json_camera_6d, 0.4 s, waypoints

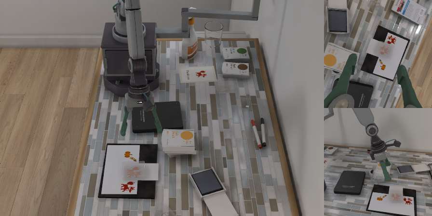R -65 70 1549, 4 92 39, -99 7 -7, 100. Camera 1229, -1 -75 -66
{"arm": {"position": [-0.065, 0.070, 1.549], "rotation": [0.096, 0.381, -0.920, -0.995, 0.070, -0.075], "gripper": 0.100}}

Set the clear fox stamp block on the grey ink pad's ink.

{"arm": {"position": [-0.095, 0.166, 1.571], "rotation": [0.054, 0.358, -0.932, -0.998, 0.046, -0.040], "gripper": 0.100}}
